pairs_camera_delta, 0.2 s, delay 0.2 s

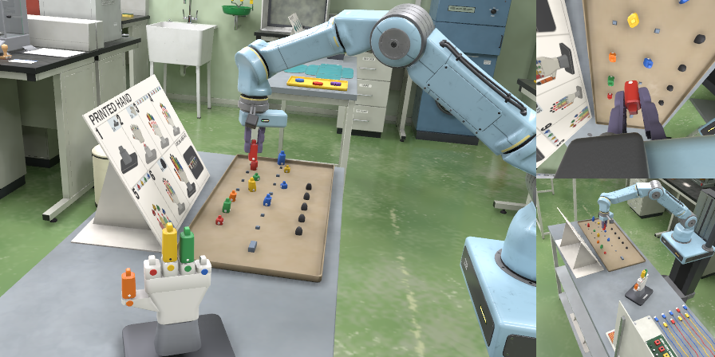R -42 -73 1228, -10 93 35, 97 1 24, 17. Base. Camera 1430, 7 -93 -37

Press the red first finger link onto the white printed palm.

position x=-21 y=-9 z=-107 rotation rx=-0.9 ry=+25.3 rz=+9.4 grip=-17 | base forward=+0 left=+0 turn_left=+0.0
